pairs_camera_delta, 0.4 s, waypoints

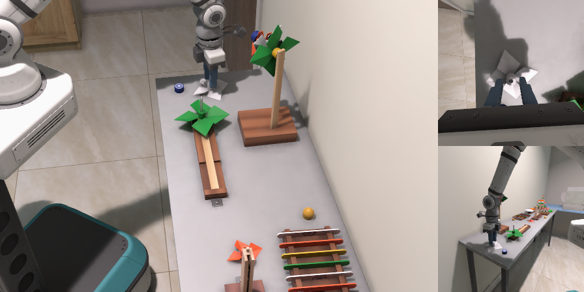R -24 -191 1612, 0 71 71, 37 66 -66, 30. Base. Camera 1037, 0 -71 -70

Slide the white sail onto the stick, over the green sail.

position x=+0 y=+9 z=+9 rotation rx=+0.2 ry=+0.4 rz=+0.2 | base forward=+1 left=+0 turn_left=+0.0
